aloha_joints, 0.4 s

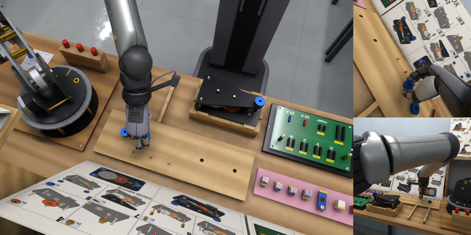R joints 103 39 46 81 -101 -25 43, 618 -175 45, 0 0 -100, 98 22 0, 20, tips 13 24 104, 19 56 105, 5 56 106, -8 34 51. Torso joints 728. Base. Camera 809 -19 661, -39 -14 -91, -31 95 -2
[1.806, 0.685, 0.805, 1.418, -1.764, -0.444, 0.753, 0.25, 0.013, 0.024, 0.104, 0.019, 0.056, 0.105, 0.005, 0.056, 0.106, -0.008, 0.034, 0.051, 0.728, 0.000, 0.000, 0.000]

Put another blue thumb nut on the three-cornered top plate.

[1.993, 0.795, 0.843, 1.707, -1.689, -0.544, 0.584, 0.06, 0.013, 0.030, 0.102, 0.020, 0.055, 0.105, 0.005, 0.052, 0.104, -0.008, 0.035, 0.050, 0.728, 0.000, 0.000, 0.000]
